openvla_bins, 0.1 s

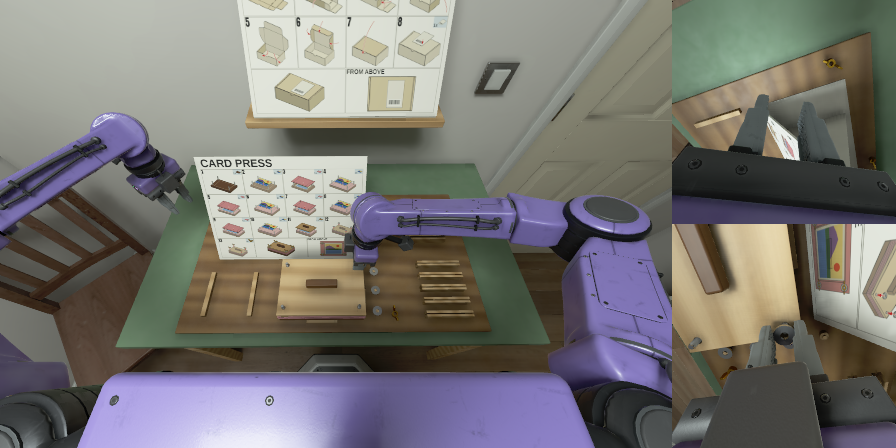R 58 96 664, -7 54 84, 0 -84 54, 23. L -404 -55 656, 0 54 84, 50 -73 47, 34. Base. Head 0 57. Camera 703, 0 -54 -84

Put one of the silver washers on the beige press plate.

128 128 128 128 128 128 0 128 128 128 128 128 128 91 128 128 128 128 128
